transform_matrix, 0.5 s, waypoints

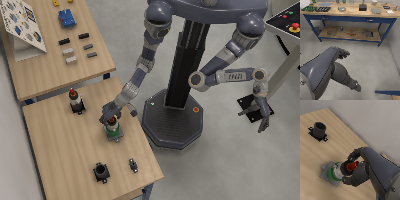R 438 -381 974, 0 -1 -100, 56 -83 0, 56, tips 15 11 124, 24 82 126, 6 82 126, -10 41 60, -21 39 56. L 425 287 1153, 40 -38 -83, -56 -82 10, 96, tips 15 12 123, 21 -106 124, 4 -106 125, -13 -107 122, -28 -104 102. Base. Camera 1043 -180 2366, -48 -1 -88, -13 99 6
right matrix: 0.826 0.563 -0.001 0.438 0.563 -0.826 -0.006 -0.381 -0.004 0.005 -1.000 0.974; gripper: 0.056; thumb: 0.015 0.011 0.124; index: 0.024 0.082 0.126; middle: 0.006 0.082 0.126; ring: -0.010 0.041 0.060; little: -0.021 0.039 0.056
left matrix: 0.726 -0.560 0.400 0.425 -0.426 -0.822 -0.379 0.287 0.541 0.105 -0.835 1.153; gripper: 0.096; thumb: 0.015 0.012 0.123; index: 0.021 -0.106 0.124; middle: 0.004 -0.106 0.125; ring: -0.013 -0.107 0.122; little: -0.028 -0.104 0.102
base: 0.000 0.000 0.000

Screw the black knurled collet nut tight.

right matrix: 0.028 1.000 -0.004 0.437 1.000 -0.028 -0.003 -0.382 -0.003 -0.004 -1.000 0.974; gripper: 0.054; thumb: 0.015 0.012 0.125; index: 0.024 0.081 0.126; middle: 0.006 0.081 0.126; ring: -0.010 0.040 0.066; little: -0.022 0.040 0.058
left matrix: 0.725 -0.561 0.401 0.425 -0.426 -0.821 -0.380 0.287 0.542 0.105 -0.834 1.154
